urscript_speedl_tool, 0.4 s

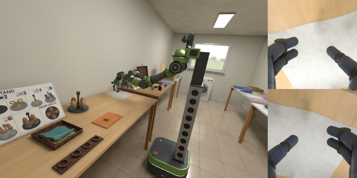R -84 475 1791, -1 100 0, 100 1 -10, 49, tips 0 -34 146, 12 33 147, -12 33 147. L -181 477 1591, 0 100 0, -68 0 73, 49, tips 0 34 146, 12 -32 147, -12 -32 147. Base. Camera 1381, 3 26 97, 99 -11 0

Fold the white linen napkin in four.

speedl(in_tool([-0.005, -0.002, 0.059, 0.00, 0.00, 0.00]), a=5) # right
rq_move(155) # right
set_thumb([0.000, 0.000, 0.000]) # right
set_index([0.000, 0.000, 0.000]) # right
set_middle([0.000, 0.000, 0.000]) # right
speedl(in_tool([0.002, 0.003, 0.056, 0.00, 0.00, -0.02]), a=5) # left
rq_move(156) # left
set_thumb([0.000, 0.000, 0.000]) # left
set_index([0.000, 0.000, 0.000]) # left
set_middle([0.000, 0.000, 0.000]) # left
set_base([0.000, 0.000, 0.000])
